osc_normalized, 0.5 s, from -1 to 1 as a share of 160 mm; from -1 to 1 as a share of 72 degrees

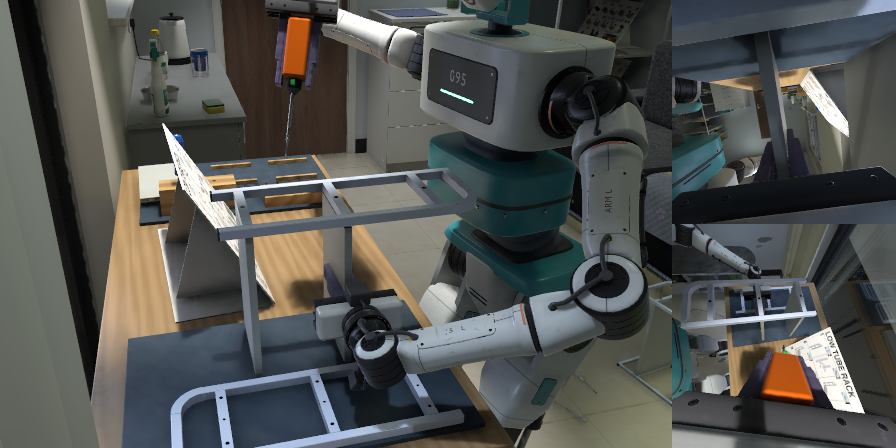R 393 -161 418, 29 38 -88, 88 -48 8, 42. L 410 56 136, -18 -98 -3, 98 -18 0, 12. Base. Camera 797 914 675, -37 -82 -43, -91 41 0

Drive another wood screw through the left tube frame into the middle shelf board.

[0.162, 0.761, 0.247, -0.036, 0.177, 0.063, 0.50, 0.000, 0.000, 0.000, 0.000, 0.000, 0.000, 1.00, 0.000, 0.000, 0.000]
